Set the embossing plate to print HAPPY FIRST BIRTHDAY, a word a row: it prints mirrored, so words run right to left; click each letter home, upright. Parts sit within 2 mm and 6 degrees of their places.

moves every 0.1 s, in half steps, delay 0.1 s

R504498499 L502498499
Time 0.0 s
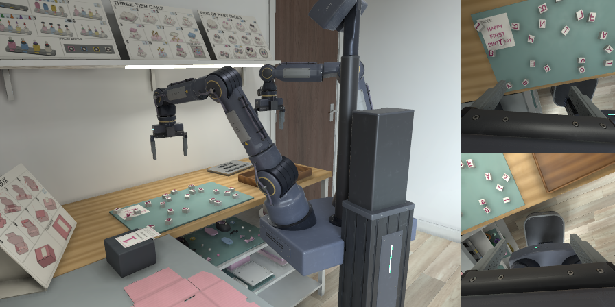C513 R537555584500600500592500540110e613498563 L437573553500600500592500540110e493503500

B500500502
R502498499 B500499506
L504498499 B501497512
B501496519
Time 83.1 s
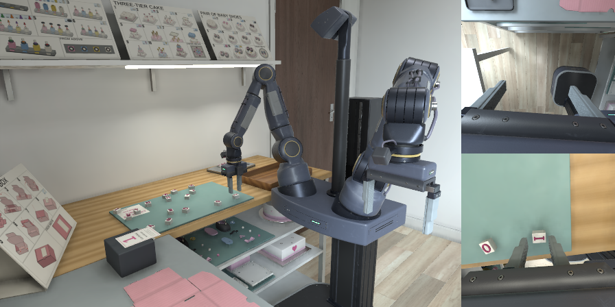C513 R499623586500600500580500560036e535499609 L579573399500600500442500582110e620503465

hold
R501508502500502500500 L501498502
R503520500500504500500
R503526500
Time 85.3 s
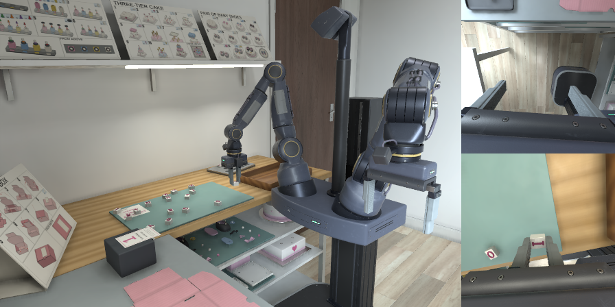C513 R499616596500600500587500550025e548498612 L579573399500600500442500582110e620503465

R500500611502532499500
R501500612502534499500
R501500612503534500500
R501500612503532500500
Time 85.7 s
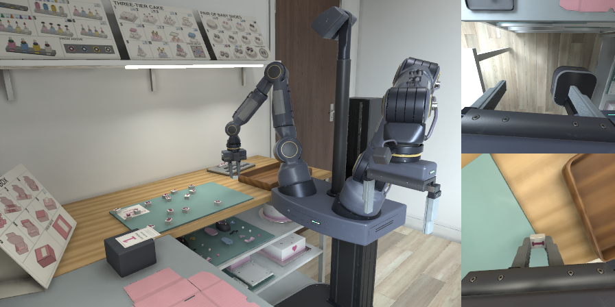C513 R499615622500600499597500525025e548497611 L579573399500600500442500582110e620503465

R501500612500532500500
R501500612500532500500
R501500612500534500500
R502500610503532500500
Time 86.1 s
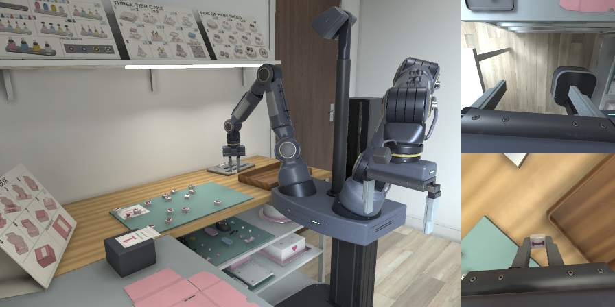C513 R499615642500600499600500504025e540498611 L579573399500600500442500582110e620503465

R501500612503532500500
R501500612500532500500
R502500610500532500500
R501500612501534502500
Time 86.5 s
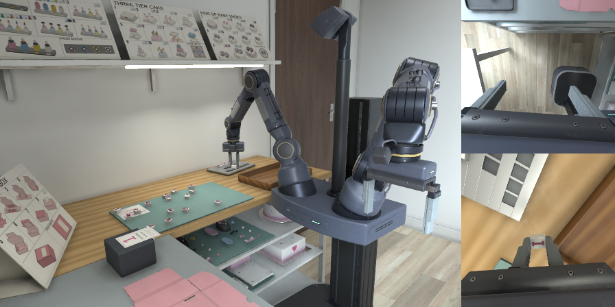C513 R499615665500600499598500481025e526504614 L579573399500600500442500582110e620503465

R502500610501534502500
R503500611500532500500
R502504610500532500500
R502516610503534500500
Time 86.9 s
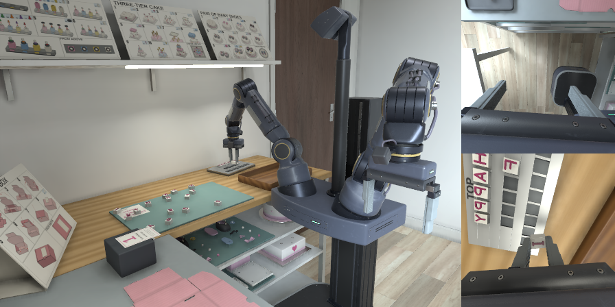C513 R499616691500600499589499455025e511519628 L579573399500600500442500582110e620503465

R501526600503532500500
R500526580501526502500
R501522556501520502500
R503512529501512502500
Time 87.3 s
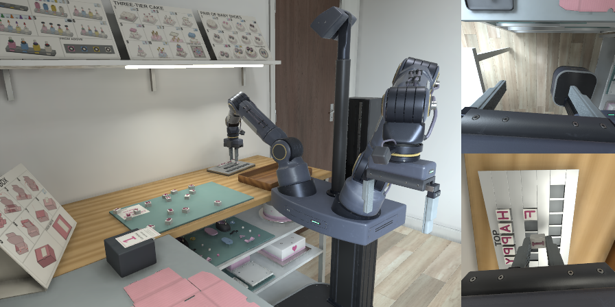C513 R499620709500600499579499439025e508531638 L579572399500600500442500582110e620503465

R502504509
hold
hold
hold
hold
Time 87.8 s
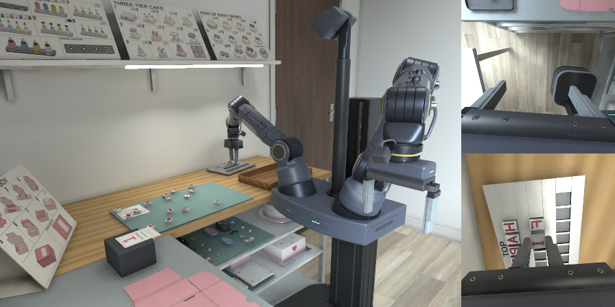C513 R499622713500600500576500435025e508534641 L579573399500600500442500582110e620503465

R501508502
R501516502
R502518499
R502514499
R502516499
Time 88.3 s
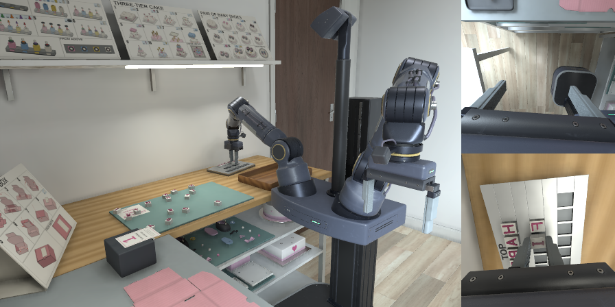C513 R499625713500600500576500435025e507536641 L579572399500600500442500582110e620503465

R503516500
hold
R500504500
hold
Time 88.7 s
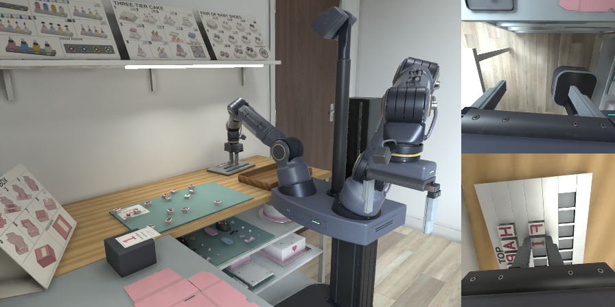C513 R499627713500600500576500435025e507537642 L579573399500600500442500582110e620503465

hold
R500508500
R500516500
R500520500
R500524500
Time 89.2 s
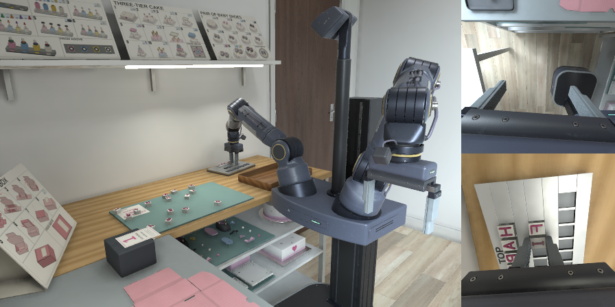C513 R499628713500600500576500435025e507537642 L579573399500600500442500582110e620503465

hold
R500520500
R500508500
R500498500
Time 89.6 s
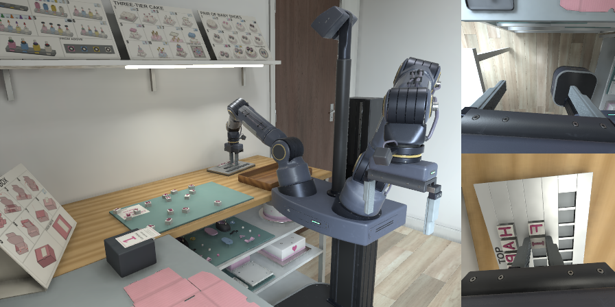C513 R499628713500600500576500435025e507537642 L579573399500600500442500582110e620503465

R500494500
hold
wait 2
R501494502500500500511
hold
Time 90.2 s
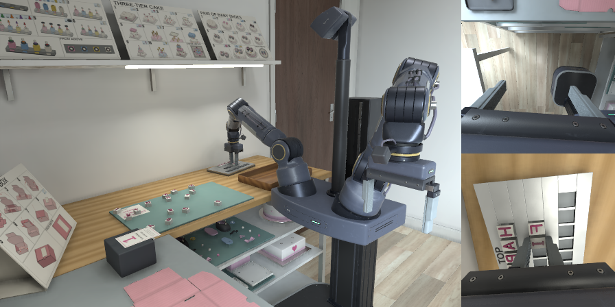C513 R499628713500600500576500435025e507537642 L579572399500600500442500582110e620503465

hold
R502496499
hold
hold
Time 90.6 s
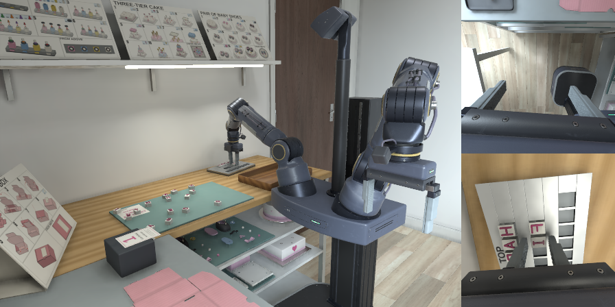C513 R499627713500600500576500435036e507537642 L579572399500600500442500582110e620503465

R502488499
R502468499
R493450485500498500500
R473442457500492500500
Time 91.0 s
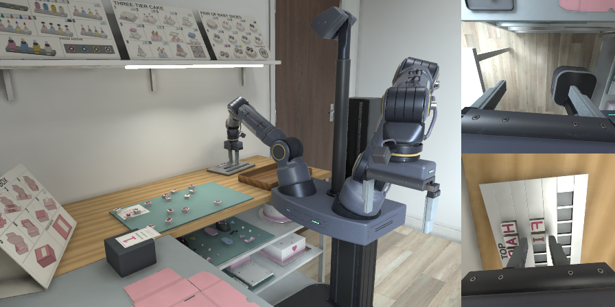C513 R499622712500600500576500435036e508534640 L579572399500600500442500582110e620503465

R454452431500486500500
R445476413500482500500
R440494404500480500500
R435500401500478500500
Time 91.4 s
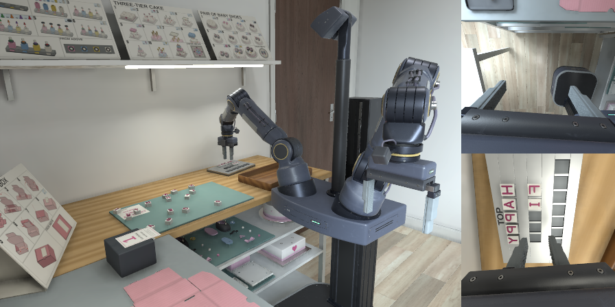C513 R489615698500600500582500443036e507525631 L579573399500600500442500582110e620503465

R436500402500478500500
R437498404500478500500
R439498406498480501500
R436498402498478501500
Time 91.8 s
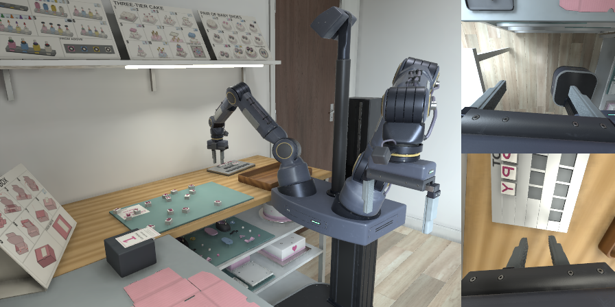C513 R474615675500600500591500458036e507516617 L579573399500600500442500582110e620503465

R437500404499478498500
R437498404500478500500
R437498404500478500500
R438498401498478501500
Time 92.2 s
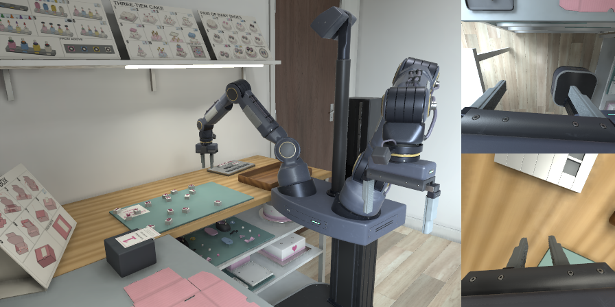C513 R462615657500600500596500471036e507514611 L579573399500600500442500582110e620503465

R437500404498480501500
R440500407500480500500
R437500404500478500500
R436498402500478500500
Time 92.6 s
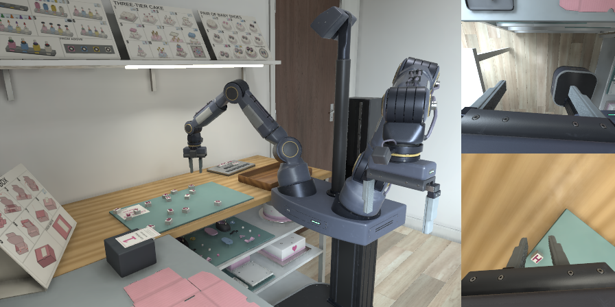C513 R447616634500600500599500489036e504514601 L579573399500600500442500582110e620503465

R437498407500478500500
R439498406498478501500
R439500406498478501500
R439498406500480500500
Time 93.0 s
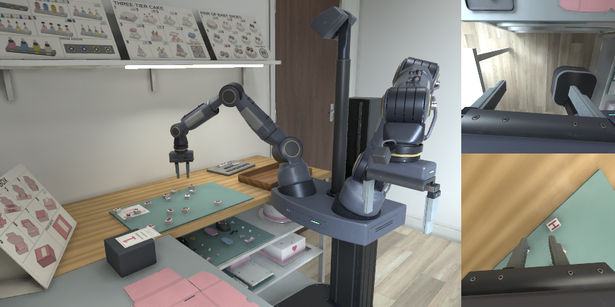C513 R435615617500600500600500503036e500516596 L579573399500600500442500582110e620503465

R437498404500480500500
R437498404500478500500
R437500404498478501500
R437504404498478501500
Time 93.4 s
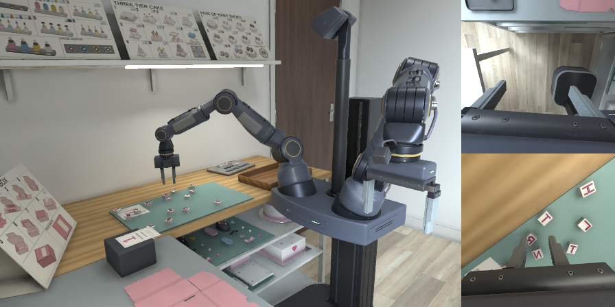C513 R421615596501600500598499518036e493523587 L579573399500600500442500582110e620503465

R438512408500478500500
R441524409500478500500
R451532424498482501500
R463532445498484501500
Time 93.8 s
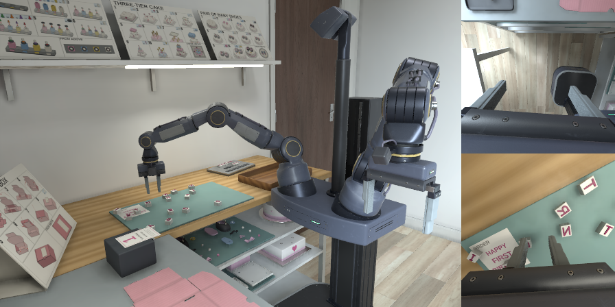C513 R407620575501600500594499534036e482539577 L579573399500600500442500582110e620503465

R479522468498488501500
R493508488
hold
hold
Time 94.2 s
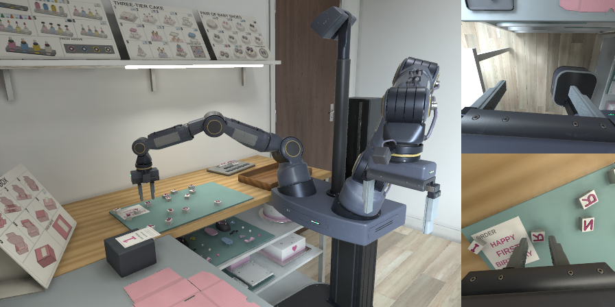C513 R404623571500600500592500539036e480544576 L579573399500600500442500582110e620503465

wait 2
R501510502
R501520502
R501526502
R501522502
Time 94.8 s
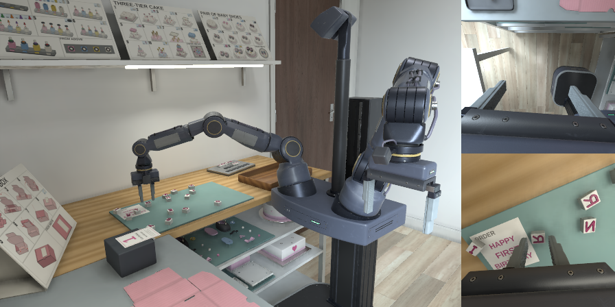C513 R404625571500600500592500539036e480545576 L579573399500600500442500582110e620503465

R501514502
hold
hold
R503498500500500500464
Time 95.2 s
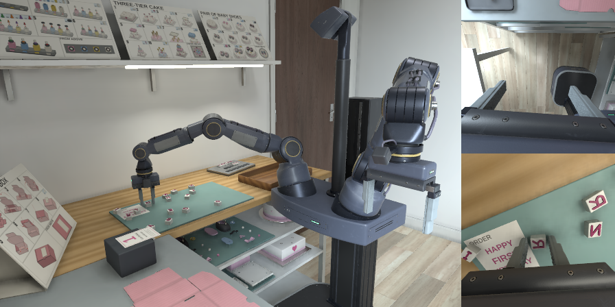C513 R404629571500600500592500539036e479547576 L579573399500600500442500582110e620503465

hold
hold
hold
hold
hold
